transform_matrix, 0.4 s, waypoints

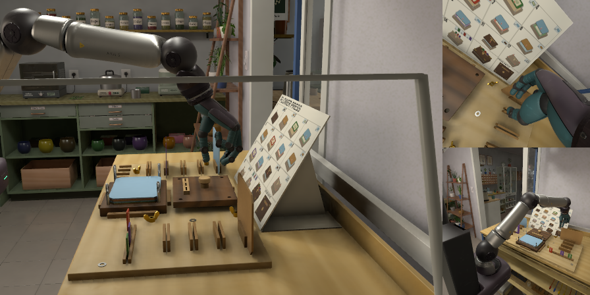R 708 -185 174, -17 0 -99, 99 3 -17, 24, tips 15 27 125, 24 66 126, 7 66 125, -10 40 66, -21 39 59. Base. Camera 615 -1172 427, 10 97 -23, 99 -11 -1
matrix: -0.025 0.985 -0.169 0.708 1.000 0.026 0.004 -0.185 0.008 -0.169 -0.986 0.174; gripper: 0.024; thumb: 0.015 0.027 0.125; index: 0.024 0.066 0.126; middle: 0.007 0.066 0.125; ring: -0.010 0.040 0.066; little: -0.021 0.039 0.059
base: 0.000 0.000 0.000

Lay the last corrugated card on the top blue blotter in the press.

matrix: -0.009 1.000 0.008 0.761 1.000 0.009 0.001 -0.270 0.001 0.008 -1.000 0.160; little: -0.021 0.040 0.059
